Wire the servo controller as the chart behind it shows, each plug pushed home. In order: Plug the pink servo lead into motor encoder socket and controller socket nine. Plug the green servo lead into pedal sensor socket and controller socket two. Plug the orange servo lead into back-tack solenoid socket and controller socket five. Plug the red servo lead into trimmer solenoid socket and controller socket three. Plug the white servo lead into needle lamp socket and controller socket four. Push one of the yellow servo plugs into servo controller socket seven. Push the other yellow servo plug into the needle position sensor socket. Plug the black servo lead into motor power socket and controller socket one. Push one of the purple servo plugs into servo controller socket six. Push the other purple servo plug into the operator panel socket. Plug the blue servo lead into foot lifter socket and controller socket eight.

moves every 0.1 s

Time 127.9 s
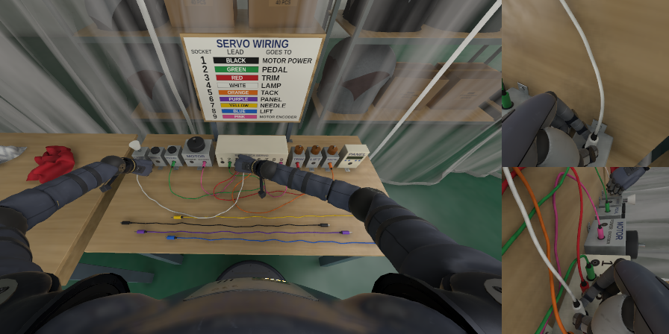C555 R489665368501572570400494507001t515535624i516557625m507545563r490543556l478542551e576608292 L364666370447545572433426498001t515465624i516443625m507455563r490457556l478458551e372584270 E500554

R504502513 L502498514t501476490i505524489
R505502514t500525490 L502499515
R505503514500501499500 L502499514
L502499512
Lt502476490i505524489
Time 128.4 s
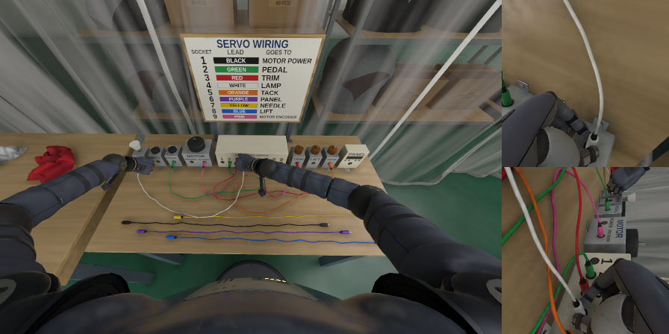C555 R489665370501572569400494507001t515535624i516557625m507545563r490543556l478542551e575607294 L364666372447546572433426498001t516465624i516443625m507455563r490457556l478458551e373585272 E500554

hold
hold
R502502506t499513496i502487495 L500500506t500487496i502513495
R500500502t500499500i500499500 L500500501t499500500i500500501
R501495499i500501500 L502497498501499499500t499502500i500499500
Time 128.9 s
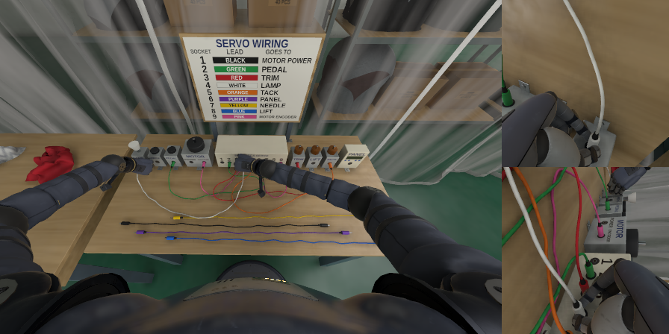C555 R489665368501572569400495507003t515533624i516557626m507545563r490543556l478542551e575607292 L364666370447545572433426498002t518466624i516443626m507455563r490457556l478458551e373584270 E500554

R502488496500502500500t501498500i500503500 L507491495501498499500t499502500i500497500
R502479490500504500500t500497500i499503500 L513483489502497499500t499503500i500496499
R504472484500506500500t500494500i499507500m500500502r500499502l500499501e511503492 L516478483503494498500t499504500i499493500m500501503r500501502l501501502
R517474480501510500500t499496500m500501504r500500504l501498505e518506484 L519480479504490495500m500501504r500503504l500501503
R532482478500514500500t500498500m500500505r500499504l500499504e524511475 L521486478506487494500t498502500m500503506r500502506l501503504
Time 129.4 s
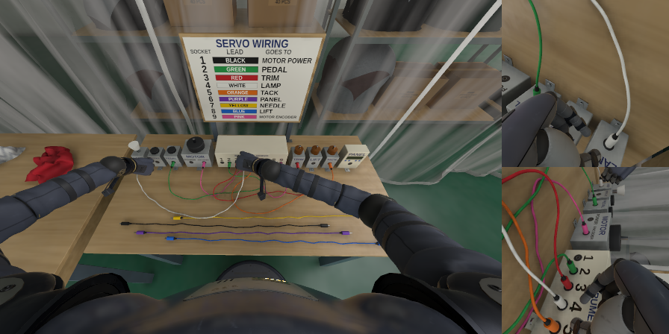C555 R495653360510572569402495520012t515528624i515565626m507545566r490543559l478540554e582609287 L372657362441545568430430485010t516471624i515435625m507456566r490459559l478460553e368580262 E500554

R543492478500515500500m500498508l501498504 L522492479507486493500t499501500m499500507r500500504l501501505
R548498480500516499500r500497504l501499504 L521497481507485493500t499501500m499500505r500500503
R550501480500517499500r500498504l501500504 L519498482507485493500m500499504r500500502l500500503
R549502480500516499500m499500502 L519499481507485492500r500500502
R548502480501516499500r500500502 L518499480507484492500m500500502r500500502l500500502
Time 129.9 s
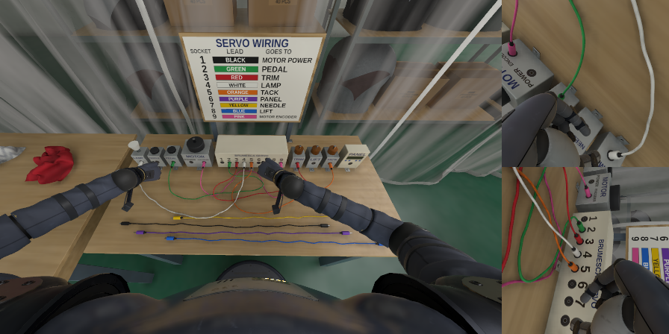C555 R521652349530572563412495548012t515528624i515565626m506543573r490540564l479539559e596614269 L382655350430545555429444457011t515472624i515435626m507457573r490459564l479461558e366583253 E500554

R548502480501516499500r500500502l500500501 L518500480507484493500m500499502
R548502480500516500500 L519499481508485493500r500500502
R549502481500517500500e521493473 L519499481508485493500
R549502481500517499500 L518499480507485493500
R548502481500516499500 L517499480507485493500
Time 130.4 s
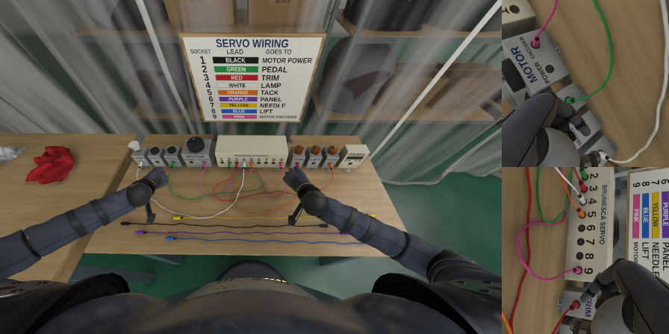C555 R546653339546571553429495570012t515528624i515565626m506543574r490540566l479539560e608611253 L391655340423548542437459434011t515472624i515435626m507456575r490459566l479461560e367589247 E500554

R548502480500516499500 L518499481507485493500e506513496
R548501480500516499500 L518499481507485493500
R549501481500516499500 L518499481507485493500
R549502482500516499500 L518499480507484493500
R548502481500516500500e518478485 L517499480507484493500
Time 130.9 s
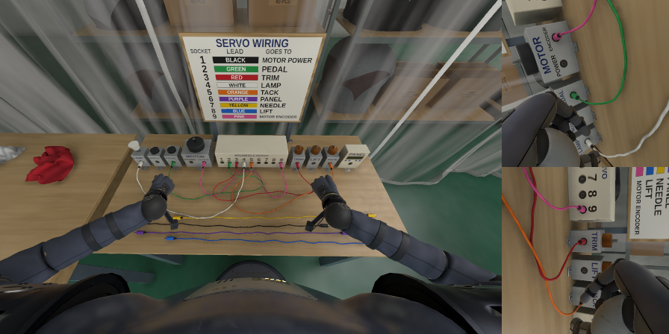C555 R575653326561571535455495589012t515528624i515565626m506543574r490540566l479539560e618603240 L402654328421556525458479412011t515472624i515435626m507456575r490459566l479461560e371597244 E500554

R548502481500516500500 L517499480506485493500
R549503482500516499500 L518499481506485494500
R549505482500515499500 L519501481507485494500
R549508482500514499500 L520505480507485493500
R549510483500513499500 L521507479507485493500
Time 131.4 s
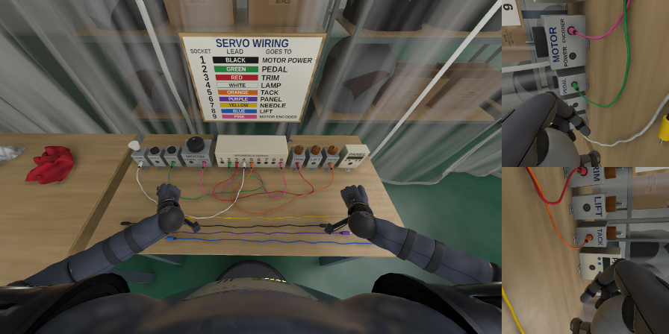C555 R603656315569571517482495598012t515528624i515565626m506543574r490540566l479539560e627590233 L412655316424564510483495402011t515472624i515435626m507456575r490459566l479461560e380609239 E500554

R546512485500512500500 L522510479506486494500
R542512486500511500500 L522513480506487494500
R535511488499509500500 L519513484505489495500
R527508491499506499500 L515510488504492497500
R515504496500504499500 L508506493502496498500
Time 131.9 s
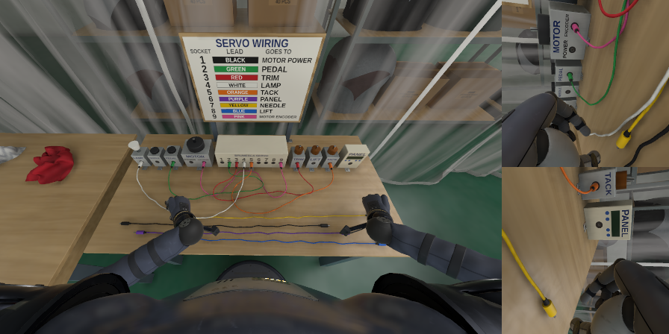C555 R622662308571570505498495600012t515528624i515565626m506543574r490540566l479539560e630581230 L422661307429570502503506400011t515472624i515435626m507456575r490459566l479461560e392619234 E500554

hold
R499500500500500500500 L500500500
hold
L499501500i500501500
R499507500500501500500 L492507500500501500500t500495499i501506499m500500499r500500499
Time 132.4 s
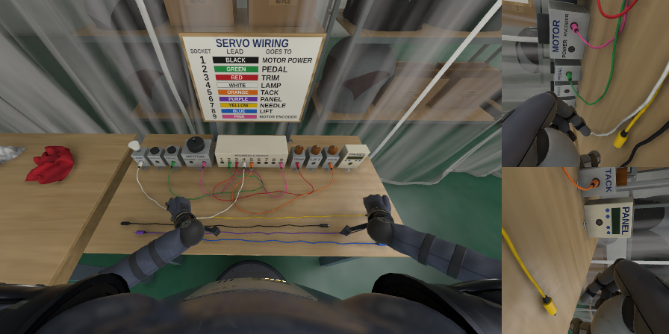C555 R622662308571571505498495600012t515528624i515565626m506543574r490540566l479539560e630581230 L422662307429571502503506400011t515472624i515435626m507456575r490459566l479461560e392620233 E500554

R499514500 L484514500500502500500t500498500i500501500r500501500e487490498
R499518500500501500500e494515501 L485519500t500494499i500506499r500500499l500500499e489491498
R499519500 L489520500t500501500i500498500r499500500l501500500
R499518501 L495518500i500498500m500500501
R500516500 L500515500t500503501l500500501
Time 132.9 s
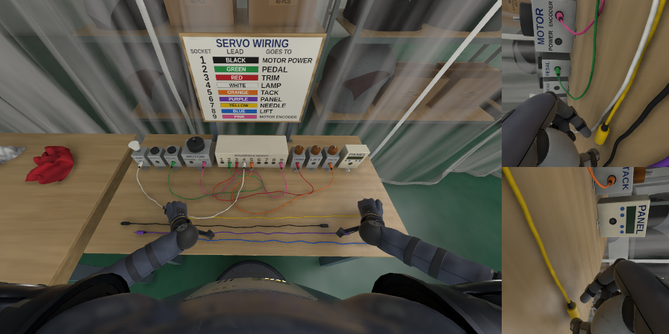C555 R622672308571571504500495600012t515528624i515565626m506543574r490540566l479539560e627589230 L416672307429571503501506400008t515469624i516437625m507456574r490460566l479461559e389617232 E500554

R501509500 L506510500
R500504500 L509504500
R499503500 L511502500
R500503500 L512502500
L508502500
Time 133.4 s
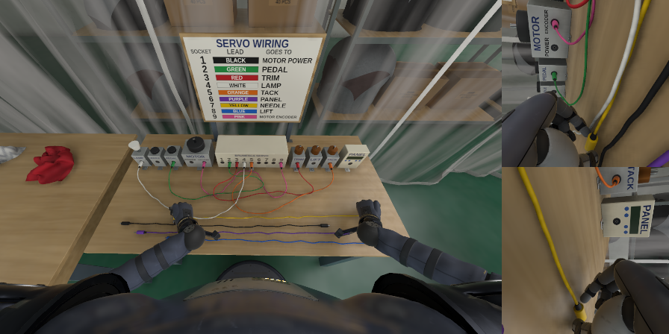C555 R622674309571570504500495600011t512528624i515565626m506543574r490540566l479539560e626592230 L421674307429571503501506400009t513470624i515437625m507456575r490460566l478461560e393620233 E500554

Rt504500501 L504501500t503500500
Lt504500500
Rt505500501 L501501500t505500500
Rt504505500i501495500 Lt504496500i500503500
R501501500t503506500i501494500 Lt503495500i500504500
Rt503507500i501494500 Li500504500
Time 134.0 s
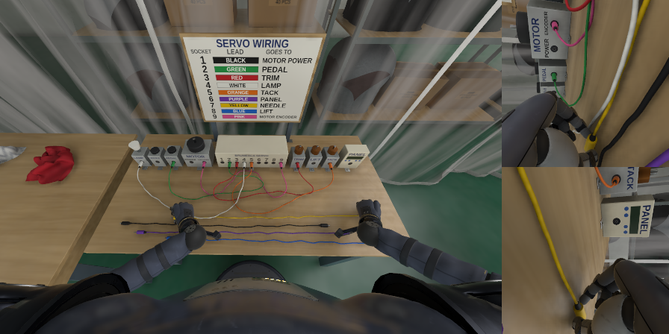C555 R622674309571570504500495600006t513532625i516562626m506543574r490540566l479539560e626592230 L421674307429571503501506400006t513468624i515439625m507456575r490460566l478461560e394621233 E500554

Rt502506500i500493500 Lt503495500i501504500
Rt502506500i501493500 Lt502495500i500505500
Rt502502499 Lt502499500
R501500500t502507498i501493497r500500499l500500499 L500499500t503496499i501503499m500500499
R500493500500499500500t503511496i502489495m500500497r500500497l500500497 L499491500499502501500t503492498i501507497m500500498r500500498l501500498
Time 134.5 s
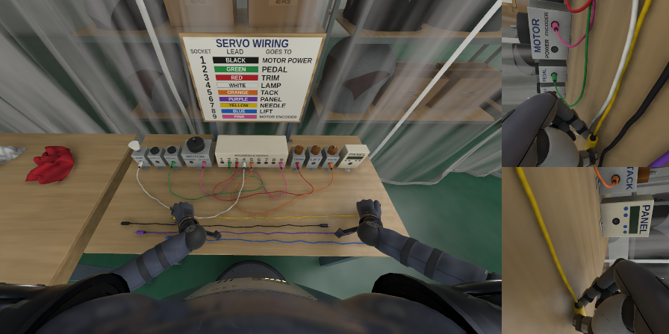C555 R622673308571571504499495600002t514534625i516558626m506543574r490540565l479539559e626591230 L421673307429571503501505400003t514467625i516441626m507456574r490460566l478461560e394621233 E500554

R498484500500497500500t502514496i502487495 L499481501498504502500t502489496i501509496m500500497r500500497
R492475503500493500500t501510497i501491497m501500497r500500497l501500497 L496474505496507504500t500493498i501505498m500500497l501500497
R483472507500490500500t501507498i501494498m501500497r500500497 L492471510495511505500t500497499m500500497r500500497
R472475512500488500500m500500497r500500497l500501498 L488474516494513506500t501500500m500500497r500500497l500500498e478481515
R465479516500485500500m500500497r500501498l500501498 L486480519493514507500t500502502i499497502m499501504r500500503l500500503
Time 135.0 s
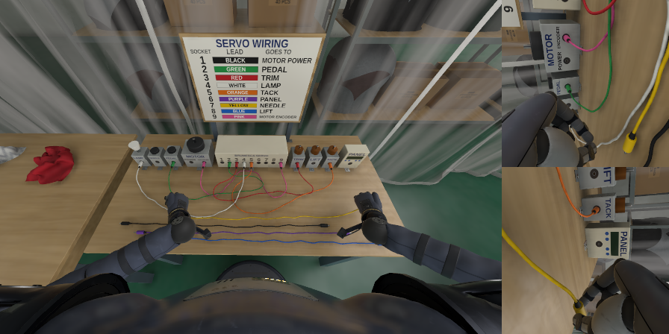C555 R614662312569570514485494599002t514534625i516559626m507544569r490540561l479540555e630583231 L418661311425565510485498401000t515461623i517447623m507456570r490460562l479461556e386614237 E500554

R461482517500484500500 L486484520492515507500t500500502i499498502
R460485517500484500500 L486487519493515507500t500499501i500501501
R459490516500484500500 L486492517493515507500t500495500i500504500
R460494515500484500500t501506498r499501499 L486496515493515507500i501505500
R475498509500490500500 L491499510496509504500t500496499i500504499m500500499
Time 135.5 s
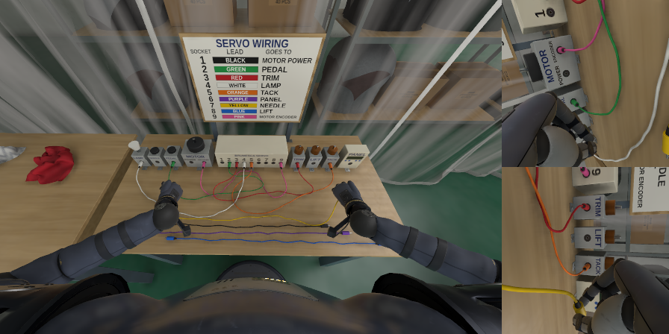C555 R591654323562570535455495589002t514534624i516559626m507544567r490541559l479540554e628588234 L410654322421556524458479412000t515459625i516447626m506457575r490460566l479461560e376603243 E500554

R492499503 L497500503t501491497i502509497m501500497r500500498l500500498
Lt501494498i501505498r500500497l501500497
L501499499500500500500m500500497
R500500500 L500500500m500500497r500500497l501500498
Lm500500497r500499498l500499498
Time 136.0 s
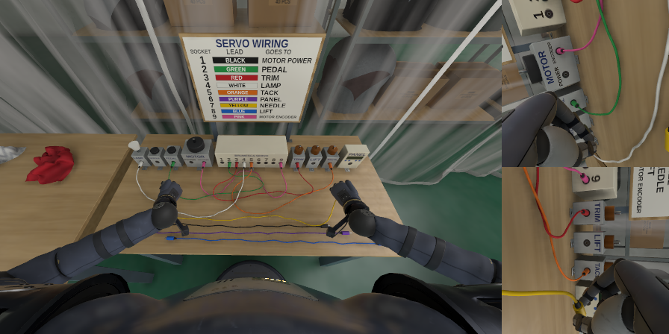C555 R590654323561570536454495589002t514534624i516559626m507544567r490541559l479540554e627589234 L410654323421556525458479412000t515458624i517447626m506457570r490460563l479461557e375602243 E500554

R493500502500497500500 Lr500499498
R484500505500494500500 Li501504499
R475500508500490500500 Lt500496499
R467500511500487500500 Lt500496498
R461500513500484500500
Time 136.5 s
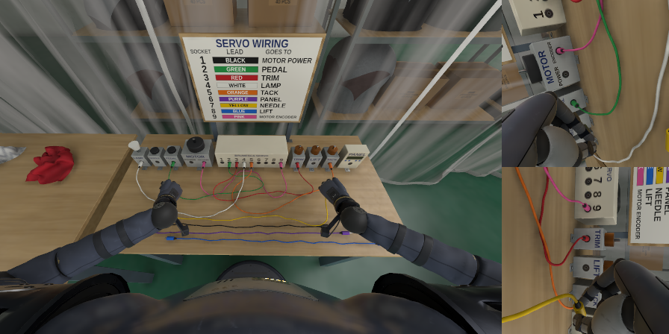C555 R577655327555570546439495579002t514534624i516559626m507544567r490541559l479540554e625593237 L410654323421556525458479412000t515458624i517447626m506457569r490459561l479460555e375602243 E500554

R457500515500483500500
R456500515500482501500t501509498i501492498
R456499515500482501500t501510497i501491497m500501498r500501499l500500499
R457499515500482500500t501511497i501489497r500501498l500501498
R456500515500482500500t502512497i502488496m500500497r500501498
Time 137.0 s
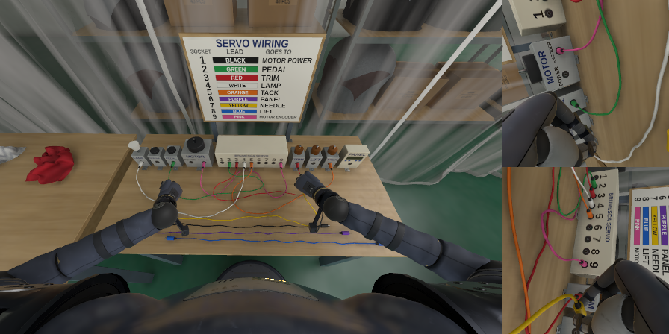C555 R555654336539570560418495558002t513535624i516558626m507545566r490542558l478541553e618601246 L410654323421556525458479412000t515459624i517447626m506457569r490459561l479460555e375602243 E500554

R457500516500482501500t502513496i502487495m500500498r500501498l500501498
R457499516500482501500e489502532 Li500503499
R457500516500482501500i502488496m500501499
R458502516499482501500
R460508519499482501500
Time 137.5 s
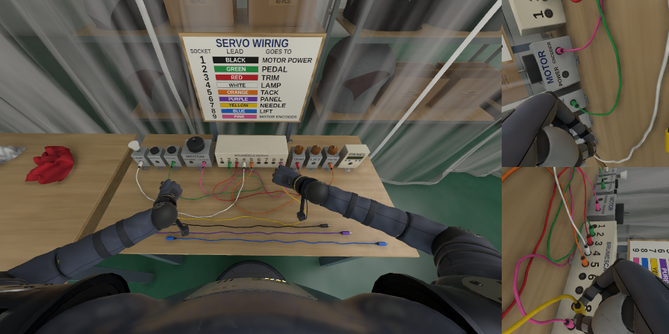C555 R531655345516570569404495527002t513535624i517558626m507545563r490543556l478542551e611603263 L410654323421556525458479412000t515458624i517447626m506457569r490459561l479460555e375602243 E500554

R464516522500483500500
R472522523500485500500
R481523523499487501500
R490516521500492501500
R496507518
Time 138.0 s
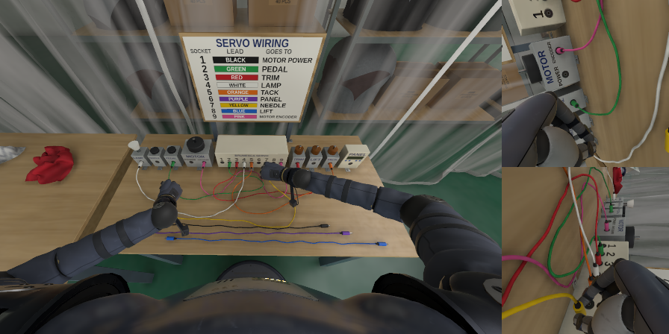C555 R516665358498570571400495502002t513535624i517558626m507545563r490543556l478542551e601600281 L410654323421556525458479412000t515458624i517447626m506457569r490459561l479460555e375602243 E500554

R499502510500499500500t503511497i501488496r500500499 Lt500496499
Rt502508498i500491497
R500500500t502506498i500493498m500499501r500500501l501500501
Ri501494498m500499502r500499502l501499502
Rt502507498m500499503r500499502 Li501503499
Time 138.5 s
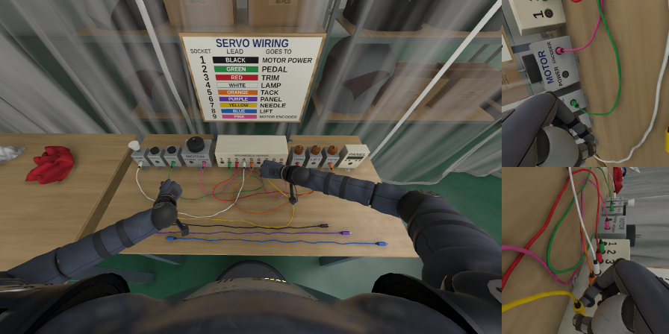C555 R516665360498570571400495502002t514534624i516558626m507544564r490542557l479541552e600598284 L410654323421556525458479412000t515458624i517447626m506457569r490459561l479460555e375602243 E500554

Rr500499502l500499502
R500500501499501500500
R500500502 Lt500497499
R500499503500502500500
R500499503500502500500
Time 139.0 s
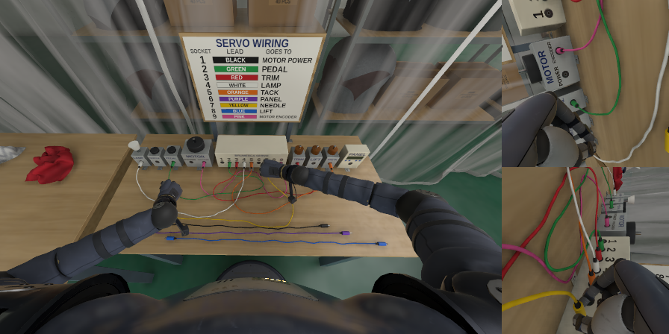C555 R516665361499571571400495504002t514534624i516558626m507544566r490542559l478540554e599599284 L410654323421556525458479412000t515458624i517447626m506457569r490459561l479460555e375602243 E500554

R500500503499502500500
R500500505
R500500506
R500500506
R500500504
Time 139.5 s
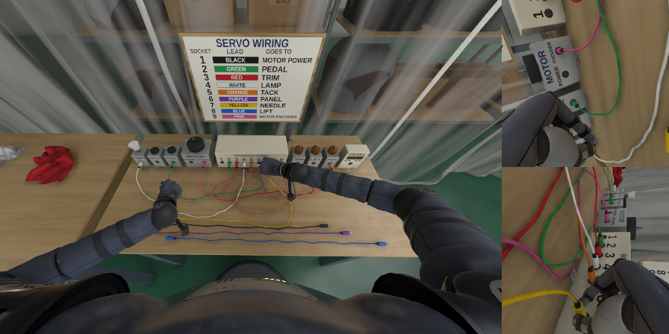C555 R516665364500571570400495505002t514534624i516558626m507544566r490542559l478540554e598598286 L410654323421556525458479412000t515459624i517447626m506457569r490459561l479460555e375602243 E500554

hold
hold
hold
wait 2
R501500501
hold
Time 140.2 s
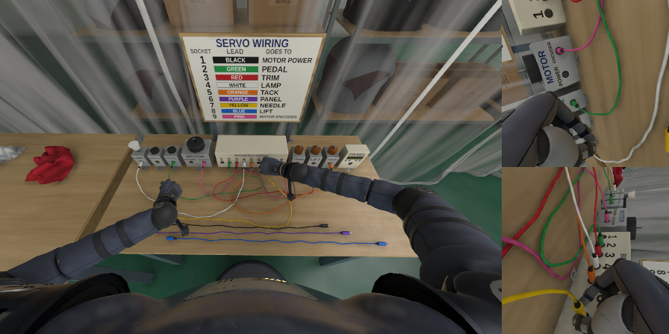C555 R516665364500571570400495505002t514534624i516558626m507544566r490542559l478540554e598598286 L410654323421556525458479412000t515459624i517447626m506457569r490459561l479460555e375602243 E500554

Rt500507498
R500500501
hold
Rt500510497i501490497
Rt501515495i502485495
